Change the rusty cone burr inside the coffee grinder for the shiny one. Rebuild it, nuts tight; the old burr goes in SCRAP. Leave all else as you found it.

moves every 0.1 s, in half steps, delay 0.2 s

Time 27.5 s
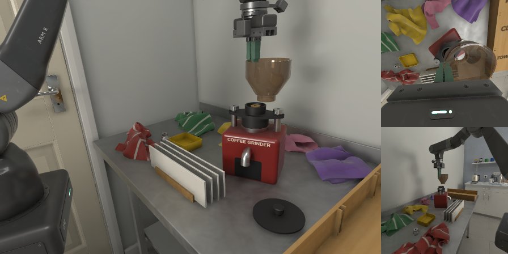C520 R541524409500600500553500415001e452450386

R536530407499454499500
R532544413500458500500
R528558422500462500500
R522576436499468499500
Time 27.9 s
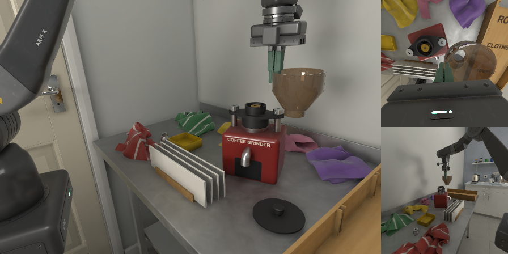C520 R550531388500600501579500438001e458453378

R517586451499476499500
R510594469499484499500
R505600482499492499500
R500602492499496499500
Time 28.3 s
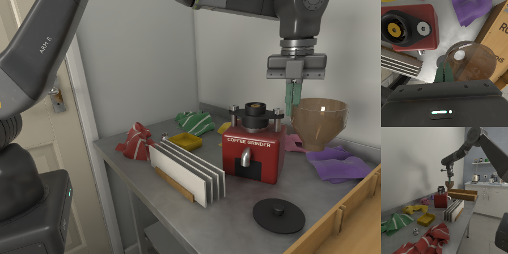C520 R555548375500600501590500457001e466458373

R500600497
R497590500
R497576500
R499550501
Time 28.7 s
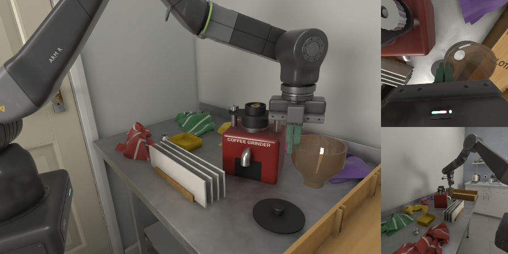C520 R555571373500600500591500459001e473466373

R499528501
R497510500500500500500
hold
hold
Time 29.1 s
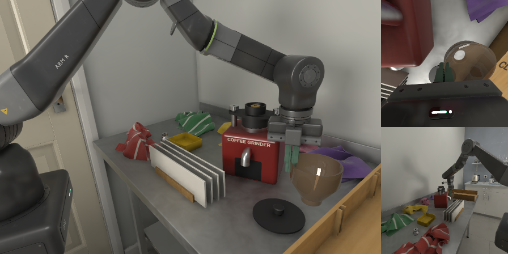C520 R555581374500600500591500459001e477471374

hold
R499498501500500500525
hold
hold
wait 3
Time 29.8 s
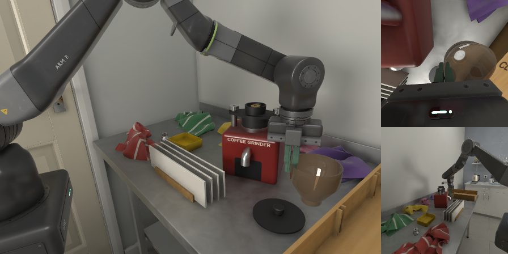C520 R555581374500600500591500459013e478472374

R497486500
R497464500
R497436500500502500500
R499416501500506500500
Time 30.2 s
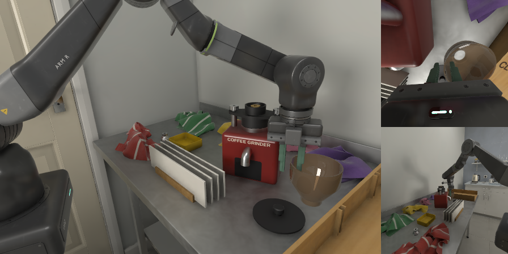C520 R555580374500600500591500459026e477471374

R498406507500524500500
R499404514500552500500
R498420521500576500509
R498446524500592500500
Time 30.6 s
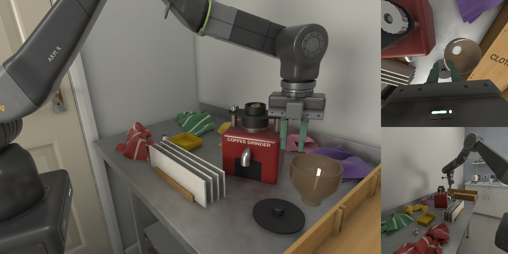C520 R555564374500600500588500452026e472464373

R498468527500600500500
R498478527500604500500
R498482527500606500500
R498482527500604500500
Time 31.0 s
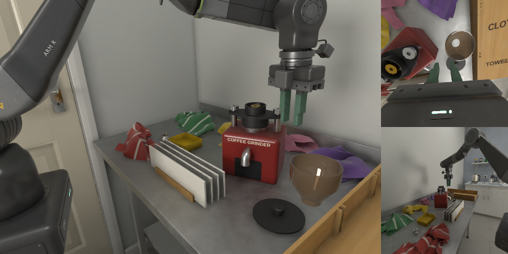C520 R555551379500600500539500408026e468460375

R498482527500604500500
R498482527501604499500
R498484527501604499500
R498482527500606500500
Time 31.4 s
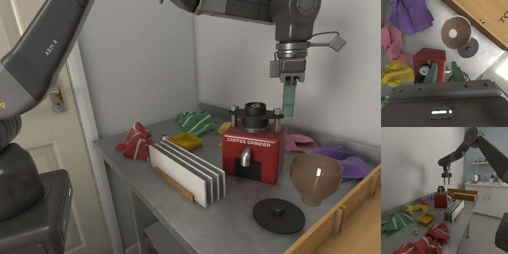C520 R555547385500600499462499408035e467460377

R499482528500606500500
R499484528500604500500
R498482527500604500500
R498482527501604499500
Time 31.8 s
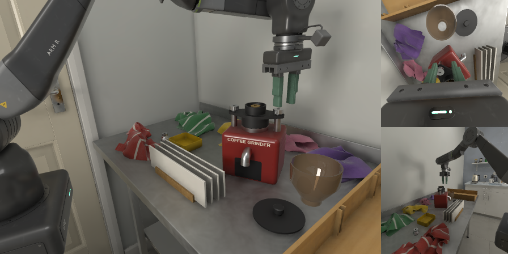C520 R555543391500600499407500463035e466460380

R496486525501600499500
R496496523500590500500
R499514517500568500500
R500532508500540500500
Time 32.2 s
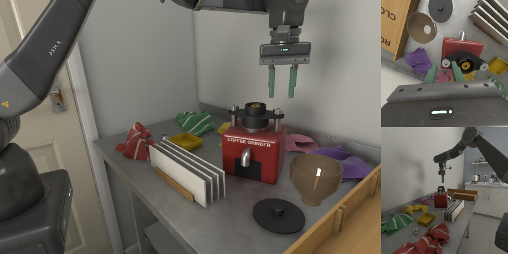C520 R555540397500600500408500539035e466461383

R497530503500518500500
R497514500
R497502500
hold
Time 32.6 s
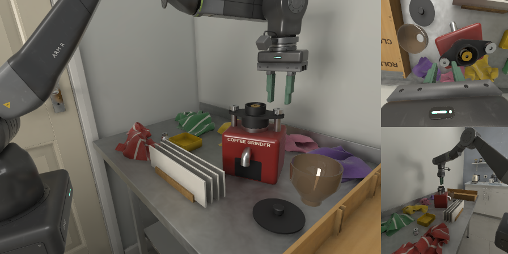C520 R555545400499600500427500568035e467463384

hold
R499510499
R499522499
R497528500
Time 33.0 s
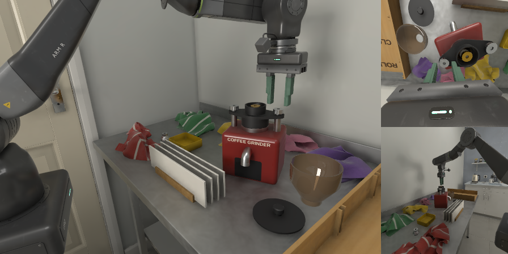C520 R555546400500600500427500568035e467463384

R499524501
R497514500
hold
hold
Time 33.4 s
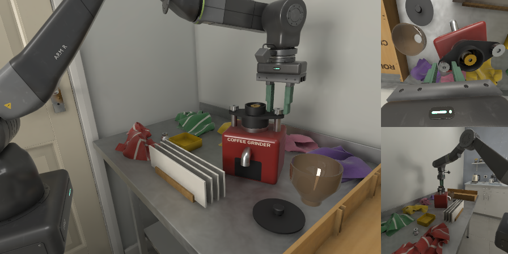C520 R555552400499600500427500568035e468464385

R499496499501500499481
R500498500
hold
hold
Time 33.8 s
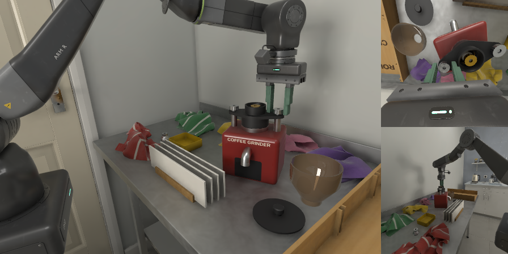C520 R555552400500600500427500568035e468464385

hold
hold
hold
hold
hold
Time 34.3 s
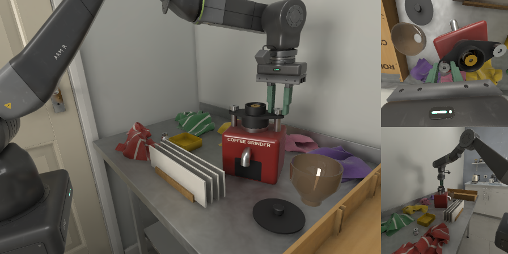C520 R555552400500600500427500568025e468464385

hold
R497498500500450500500
R497498500500400500500
R497498500500384500500
R497498500500382500500
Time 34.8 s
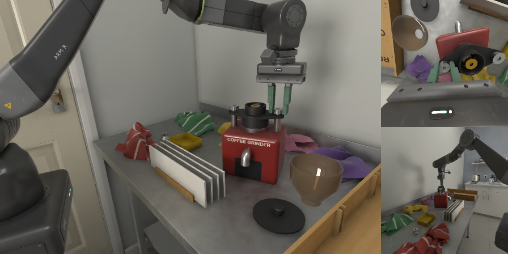C520 R555552400500600500412500547025e468464385

R497498500500382500500
R497498500500382500500
R497498500500382500500
R497498500500382500500
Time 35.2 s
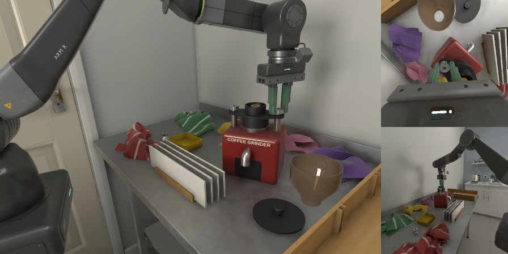C520 R555552400500600500408500461025e468464385

R497498500500382500500
R497498500500382500500
R497498500500382500500
R497498500500382500500
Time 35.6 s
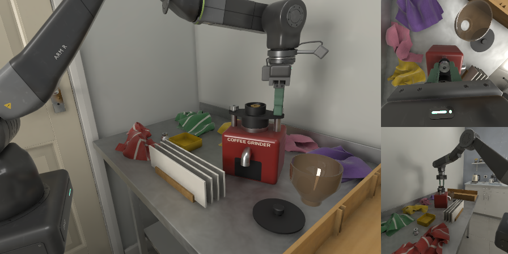C520 R555552400500600500473500404025e468464385

R497498500500382500500
R497498500500382500500
R497498500500382500500
R497498500500382500500
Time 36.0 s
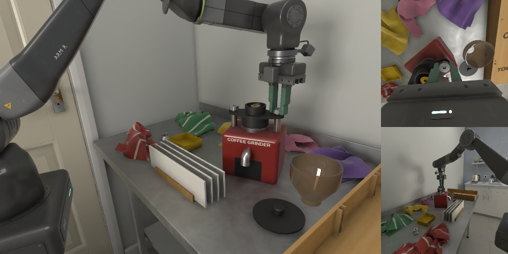C520 R555552400500600500558500419025e468464385

R497498500500382500500
R497498500500382500500
R497498500500382500500
R497498500500384500500
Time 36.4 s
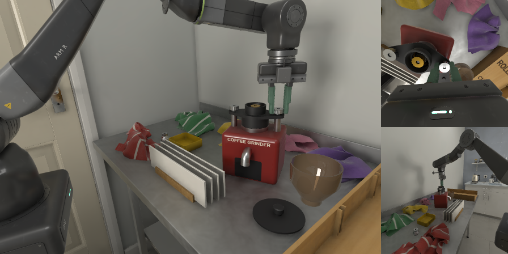C520 R555552400500600500600500495025e468464385

R497498500500384500500
R497498500500382500500
R497498500500382500500
R497498500500388500510
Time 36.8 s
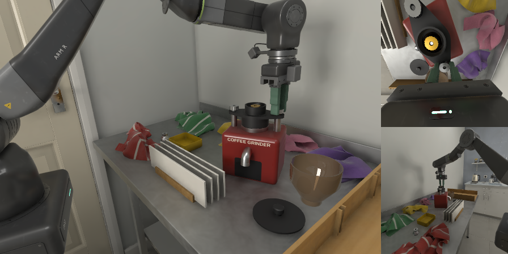C520 R555552400500600500567500574025e468464385

R497498500500426500508
R497498500500474500500
R497498500500538500500
R499498499500592500500
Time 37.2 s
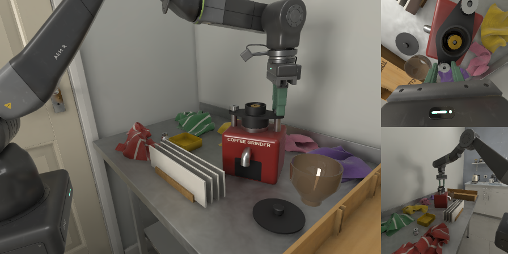C520 R555552400500600500507500600033e468464385

R499498499500614500500
R499498499500618500500
R497498500500618500500
R497498500500618500500
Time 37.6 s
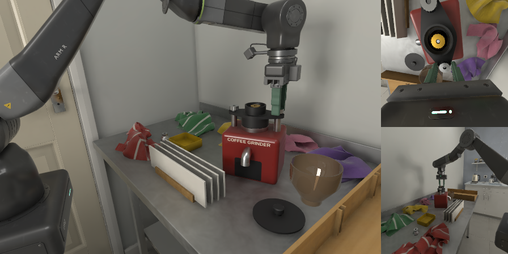C520 R555552400500600500567500574033e468464385

R499498501500618500500
R500498500500618500500
R499500499500618500500
R497498500500618500500
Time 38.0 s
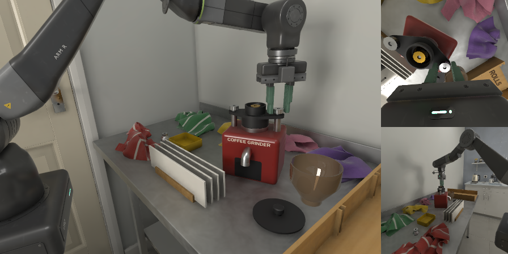C520 R555552400500600500600500493033e468464385

R497498500500618500500
R497498500500616500500
R499498499500616500500
R499498499500618500500
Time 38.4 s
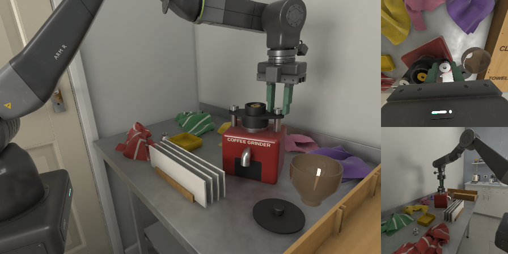C520 R555552400500600500557500418033e468464385

R499498499500618500500
R497498500500618500500
R497498500500618500500
R497500500500618500500
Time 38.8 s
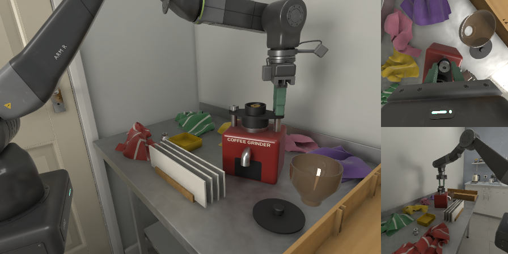C520 R555552400500600500483500401033e468464385

R499500499500618500500
R499498499500618500500
R497498500499618499500
R497498500499618499500
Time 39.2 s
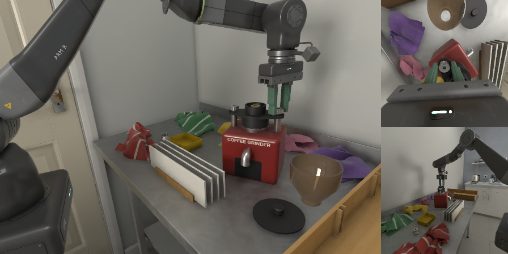C520 R555552400499600500407499462033e468464385

R499498501501616499500
R500498500501610499483
R499498499500574500500
R497498500500534500500
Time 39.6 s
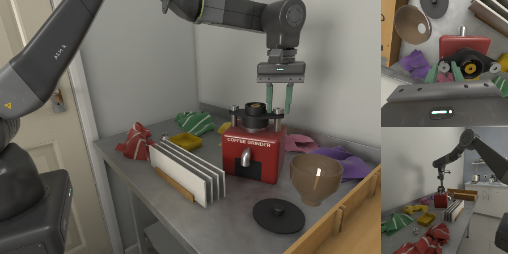C520 R555552400500600500412500548033e468464385

hold
R497498500500502500500
hold
hold
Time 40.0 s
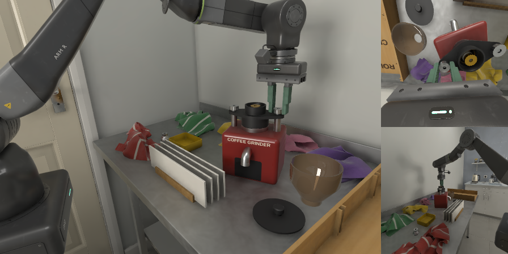C520 R555552400500600500427500568026e468464385

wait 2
R497498500500450500500
R497498500500400500500
R497498500500384500500
R497498500500384500500
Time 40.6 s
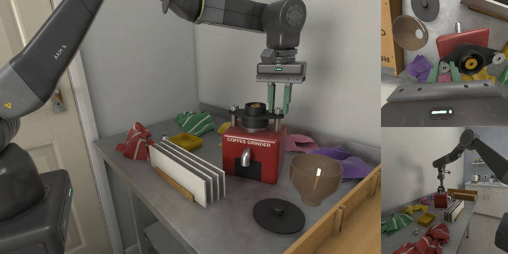C520 R555552400500600500412500547026e468464385

R497498500500382500500
R497498500500382500500
R497498500500382500500
R497498500500382500500
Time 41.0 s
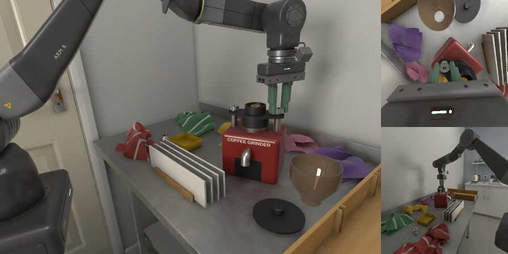C520 R555552400500600500408500461026e468464385

R497498500500382500500
R497498500500382500500
R497498500500382500500
R497498500500382500500
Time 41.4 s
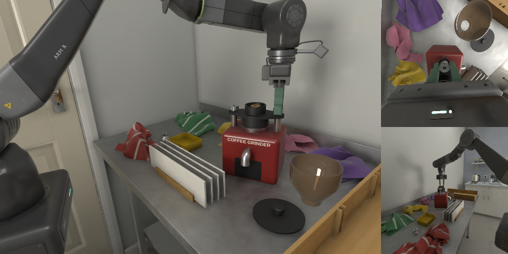C520 R555552400500600500473500404026e468464385

R497498500500382500500
R497498500500382500500
R497498500500382500500
R497498500500382500500
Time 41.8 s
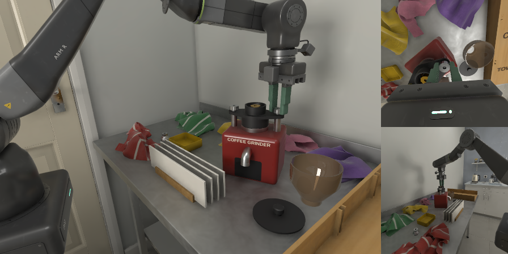C520 R555552400500600500558500419026e468464385

R497498500500382500500
R497498500500382500500
R497498500500382500500
R497498500500382500500
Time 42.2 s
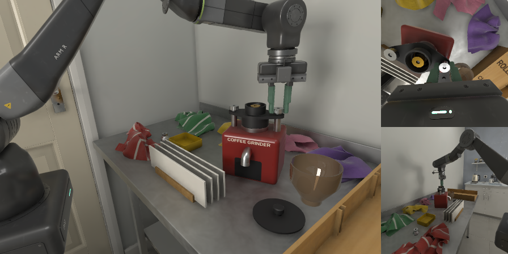C520 R555552400500600500600500495026e468464385

R497498500500382500500
R497498500500382500500
R497498500500384500500
R497498500500390500510
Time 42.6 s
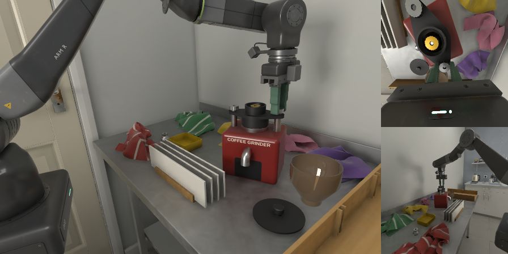C520 R555552400500600500574500567026e468464385

R497498500500426500507
R497498500500474500500
R497498500500538500500
R499498499500592500500
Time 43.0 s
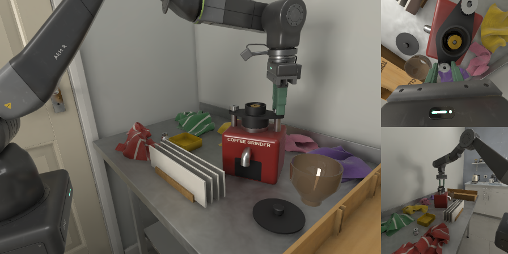C520 R555552400500600500507500600036e468464385

R499498499500614500500
R499498499500618500500
R497498500500618500500
R497498500500618500500
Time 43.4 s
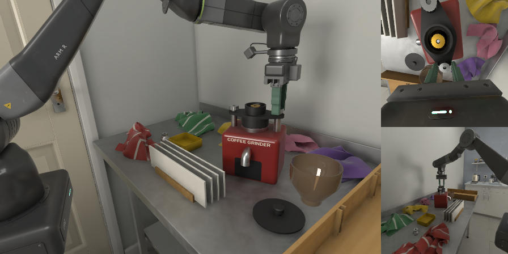C520 R555552400500600500567500574033e468464385

R497498500500618500500
R500498500500618500500
R500498500500618500500
R499500499500618500500
